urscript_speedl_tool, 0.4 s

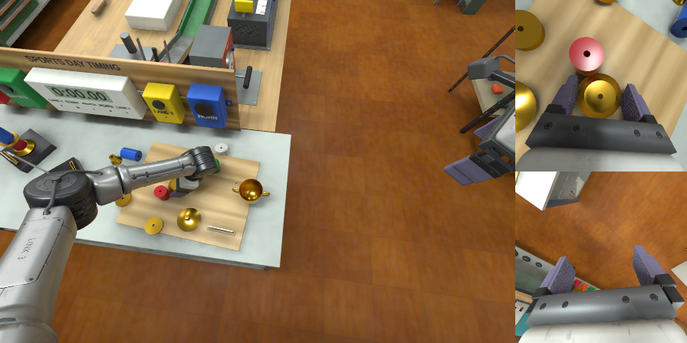R 357 330 184, -5 100 7, 74 -1 68, 94. L -277 733 293, -67 73 -11, -16 0 99, 69. Base. Camera 1624, 0 91 42, 100 0 0

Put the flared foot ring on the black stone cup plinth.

speedl(in_tool([0.000, 0.000, 0.000, 0.00, 0.00, 0.00]), a=5) # right
rq_move(0) # right
speedl(in_tool([0.043, 0.002, -0.055, -0.01, 0.00, 0.00]), a=5) # left
rq_move(94) # left
set_base([0.000, 0.000, 0.000])
